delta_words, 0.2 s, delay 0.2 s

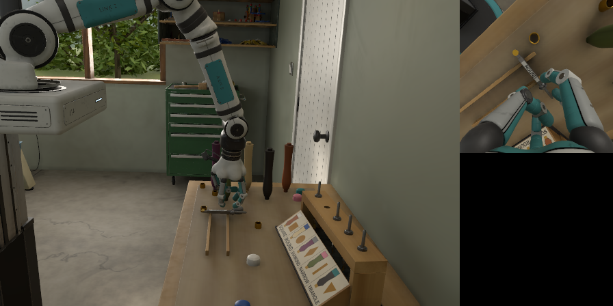R 1 490 1182, -9 99 14, 100 9 1, 54, tips 0 28 100, 23 -7 147, 23 31 146, -23 31 146, -23 -7 147. Base. Camera 1418, 1 27 96, 100 -3 0

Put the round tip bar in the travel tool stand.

R right 1 down 5 near 1 ccw 1i501500501m500501501r500501501l500500500 B500500500
